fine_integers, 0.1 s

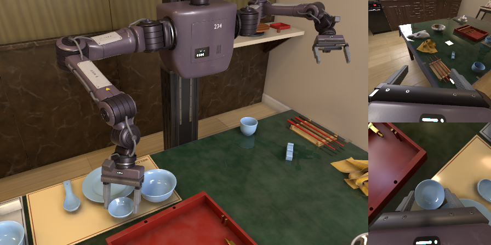R 495 -515 37, 31 -26 -92, -64 -77 0, 76. L 350 479 251, 74 -45 -50, -54 -84 -4, 110. Base. Camera 1118 -653 695, -75 41 -53, 48 88 0
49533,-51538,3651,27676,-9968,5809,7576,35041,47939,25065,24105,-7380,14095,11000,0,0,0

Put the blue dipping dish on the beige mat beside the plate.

49526,-51423,2302,27715,-9986,5865,6608,35009,47946,25074,24095,-7379,14111,11000,-10,-20,0
